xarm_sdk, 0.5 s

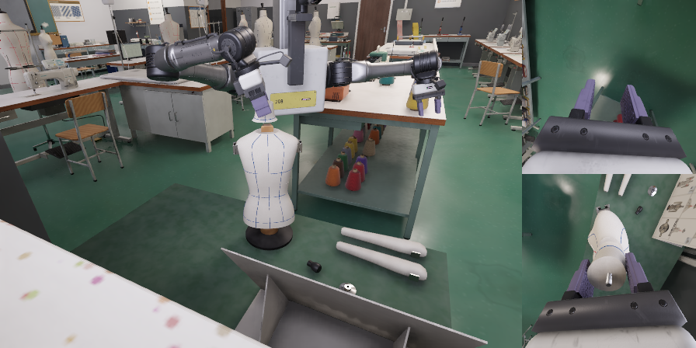R 541 -236 436, 9 34 -94, 98 -22 1, 50. L 404 422 334, 25 13 -96, -44 -86 -24, 43. Base. Camera 1317 -409 647, -87 18 -46, 22 98 -3
right.set_servo_cartesian([540.6, -235.7, 435.7, 179.4, -20.7, 77.6])
right.set_gripper_position(450)
left.set_servo_cartesian([403.5, 422.1, 334.4, -166.1, -9.2, -29.5])
left.set_gripper_position(389)
base.move(0.0, 0.0, 0.0)

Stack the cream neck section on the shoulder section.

right.set_servo_cartesian([540.2, -229.7, 428.8, 179.4, -20.9, 78.2])
right.set_gripper_position(361)
left.set_servo_cartesian([403.1, 421.5, 333.8, -166.2, -9.1, -29.5])
base.move(0.1, 0.1, 0.0)
